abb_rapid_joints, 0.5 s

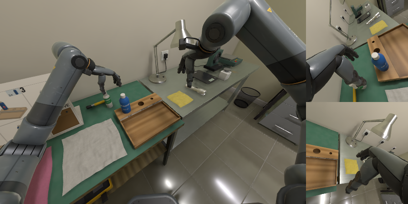R joints 66 70 -27 108 -107 97 -135, 525 -169 276, 0 0 -100, 100 0 0, 96, tips 17 -13 122, 29 106 123, 6 107 125, -18 107 121. L joints 42 45 -11 111 66 -94 4, 594 189 185, 1 0 -100, -75 66 -1, 76, tips 16 -1 124, 28 -92 125, 6 -93 125, -17 -93 121. Torso joints 538. Camera 133 -5 498, 73 -4 -68, -6 -100 0
T_ROB_R: MoveAbsJ [66.2,70.5,-27.2,108.3,-107.5,97.3,-135.3], vmax, fine, tool0;
T_ROB_R: g_MoveTo 96.0;
T_ROB_R: Set_thumb [16.8,-12.7,121.9];
T_ROB_R: Set_index [29.1,105.9,123.5];
T_ROB_R: Set_middle [5.6,107.0,124.6];
T_ROB_R: Set_ring [-18.0,106.8,121.1];
T_ROB_L: MoveAbsJ [42.1,45.1,-10.9,110.9,65.9,-93.7,3.5], vmax, fine, tool0;
T_ROB_L: g_MoveTo 75.7;
T_ROB_L: Set_thumb [16.4,-0.6,123.6];
T_ROB_L: Set_index [27.7,-92.5,125.0];
T_ROB_L: Set_middle [5.6,-93.0,125.1];
T_ROB_L: Set_ring [-16.7,-92.5,121.1];
Set_torso [537.8];

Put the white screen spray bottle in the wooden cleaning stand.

T_ROB_R: MoveAbsJ [66.2,70.6,-27.1,108.3,-107.4,97.3,-135.3], vmax, fine, tool0;
T_ROB_L: MoveAbsJ [44.9,47.0,-9.3,94.4,71.1,-91.3,-15.0], vmax, fine, tool0;
T_ROB_L: g_MoveTo 75.9;
T_ROB_L: Set_thumb [16.5,-1.4,123.6];
T_ROB_L: Set_index [28.2,-92.6,125.0];
T_ROB_L: Set_middle [5.6,-92.8,125.1];
T_ROB_L: Set_ring [-16.2,-92.7,121.1];
